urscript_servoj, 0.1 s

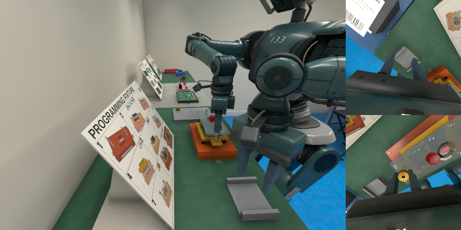R joints 97 -8 -100 95 -84 79 -57, 313 125 122, 0 0 -100, -37 -93 0, 27. L joints 105 92 -105 128 -91 90 -114, 314 382 143, 0 0 -100, 51 -86 0, 45. Torso joints 377. Base. Camera 487 633 400, -3 -91 -41, -100 4 -2
servoj([1.6945, -0.1332, -1.7409, 1.6596, -1.4609, 1.3724, -0.9929]) # right
rq_move(192) # right
servoj([1.8310, 1.6127, -1.8303, 2.2305, -1.5815, 1.5740, -1.9880]) # left
rq_move(151) # left
set_torso([0.377])
set_base([0.000, 0.000, 0.0000])

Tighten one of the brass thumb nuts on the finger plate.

servoj([1.7067, -0.1379, -1.7542, 1.6557, -1.4511, 1.3564, -0.5176]) # right
rq_move(254) # right
servoj([1.8307, 1.6122, -1.8309, 2.2290, -1.5815, 1.5733, -1.9889]) # left
set_base([0.000, 0.000, -0.0001])
